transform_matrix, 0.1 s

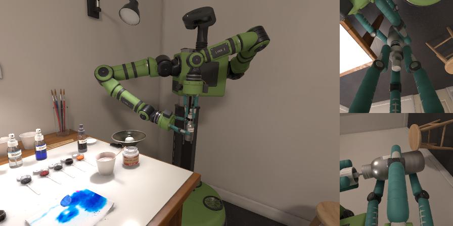R 314 -133 90, 57 78 -24, 28 -47 -84, 50. L 319 -136 168, 1 0 -100, -74 68 -1, 24. Camera 1050 -419 353, -94 24 -23, 24 97 5
right matrix: 0.771 0.276 0.574 0.314 -0.415 -0.465 0.782 -0.133 0.483 -0.841 -0.244 0.090; gripper: 0.050
left matrix: -0.677 -0.736 0.010 0.319 -0.736 0.677 0.002 -0.136 -0.008 -0.006 -1.000 0.168; gripper: 0.024

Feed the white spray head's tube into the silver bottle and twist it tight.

right matrix: 0.771 0.277 0.574 0.314 -0.415 -0.465 0.782 -0.133 0.483 -0.841 -0.243 0.090; gripper: 0.012
left matrix: -0.677 -0.736 0.012 0.321 -0.736 0.677 0.011 -0.137 -0.016 -0.001 -1.000 0.165; gripper: 0.000
